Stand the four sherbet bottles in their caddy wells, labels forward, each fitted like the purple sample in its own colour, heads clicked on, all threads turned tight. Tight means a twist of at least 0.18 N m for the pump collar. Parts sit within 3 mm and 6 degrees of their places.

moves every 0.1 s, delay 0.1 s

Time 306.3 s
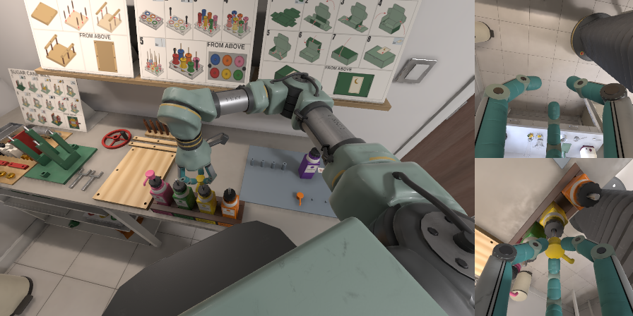C550 R472611325500600500504500400021t500483646i516510646m483510646e538558350 L379526240500600500588500548040t500528646i524486646m476486646e392490175 E475550

R502504501499501500500
R501504500
R501505500
R501505499
R501505499
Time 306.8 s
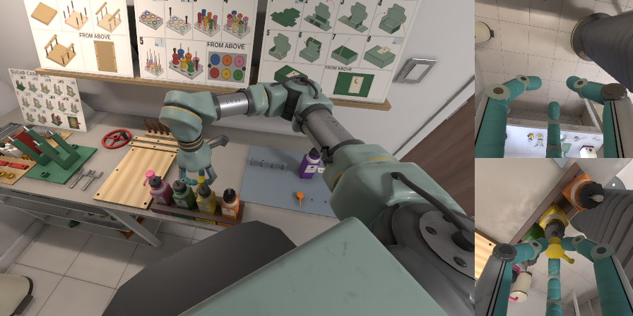C550 R472613325500600499503499400021t500483646i516510646m483510646e538560349 L379526240500600500588500548040t500528646i524486646m476486646e392490175 E475550

R502505499
R502504500
hold
R502498500
hold
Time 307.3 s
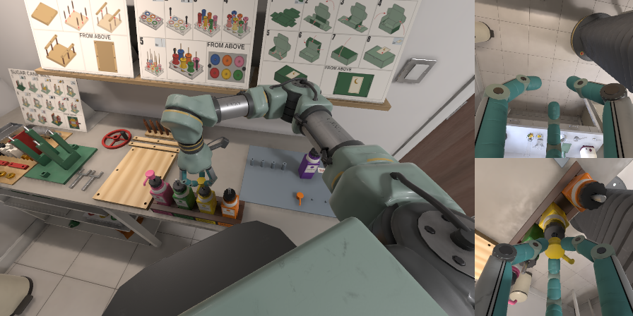C550 R472614325500600499504499400021t500483646i516510646m483510646e539561350 L379526240500600500588500548040t500528646i524486646m476486646e392490175 E475550

hold
hold
R501499499
hold
R502500499t500524486i469483478m530483477
R502502499t500532478i461478465m539478465
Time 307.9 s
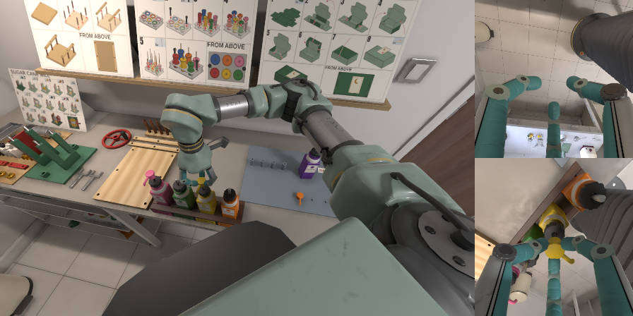C550 R472614325500600499503499400021t500483646i516510646m483510646e539561349 L379526240500600500588500548040t500528646i524486646m476486646e392490175 E475550

R502503499t500533477i461478463m539477463
R502505499i461478464
R502506499t500532478
R502507499
R502508499
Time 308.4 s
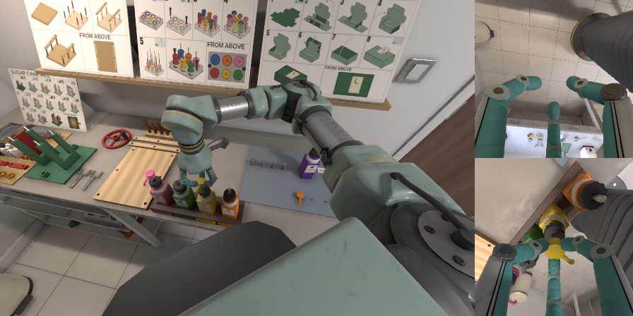C550 R472615325500600499503499400020t500484645i516510645m484510645e539562349 L379526240500600500588500548040t500528646i524486646m476486646e392490175 E475550

R502509499
R502510499
R502512499
R502513500t500533477m539477465
R502514499
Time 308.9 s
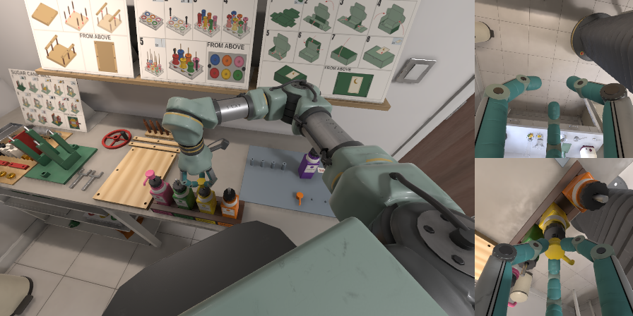C550 R472616326499600499503499400019t500484645i516510645m484510645e539563350 L379526241500600500588500548040t500528646i524486646m476486646e392490176 E475550

R502512499
R502514499
R502515499
R503516499
R503518499
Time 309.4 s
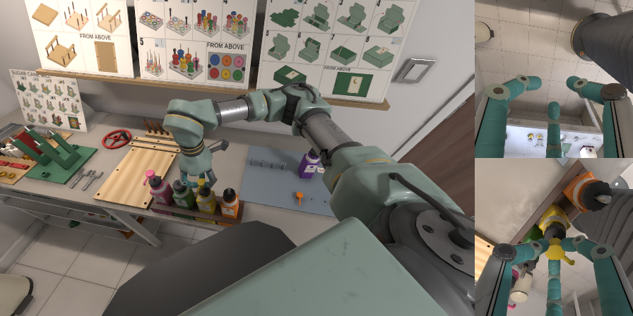C550 R472617326499600499503499400019t500485645i516510645m484510645e538563350 L379526241500600500588500548040t500528646i524486646m476486646e391490176 E475550

R503519500
R503521499
R501499500500500500500
R502499500499500499500
hold
hold
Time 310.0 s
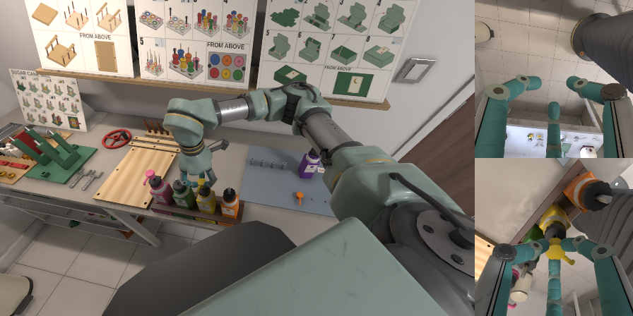C550 R472617326499600498503498400019t500485645i516510645m484511645e539563349 L379526241500600500588500548040t500528646i524486646m476486646e392490176 E475550

hold
hold
R503499498500500499500
R503497498
R502495499
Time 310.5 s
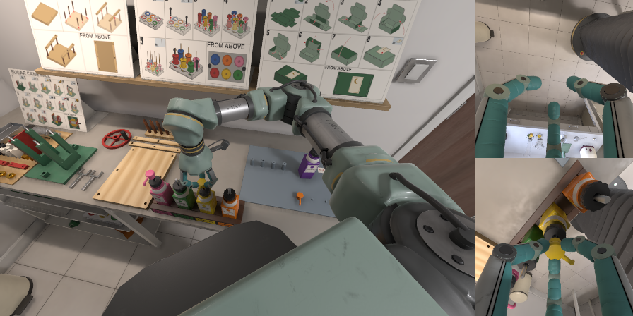C550 R472617326500600499503499400019t500485645i516510645m484510645e539562349 L379526240500600500588500548040t500528646i524486646m476486646e392490175 E475550

R501494499
R501494499
hold
R502496499
hold
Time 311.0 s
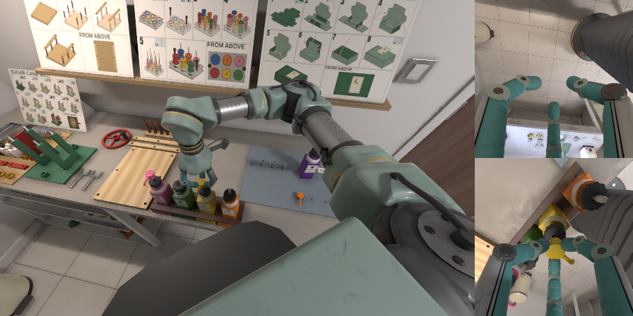C550 R473615325500600498503498400019t500485645i516510645m484510645e539561349 L379526240500600500588500548040t500528646i524486646m476486646e392490175 E475550

hold
hold
R501500499
R501502499t500525485i469481476m532481476
R502502499t500509496i488493494m512493494
Rt500499500i500501500m499500500
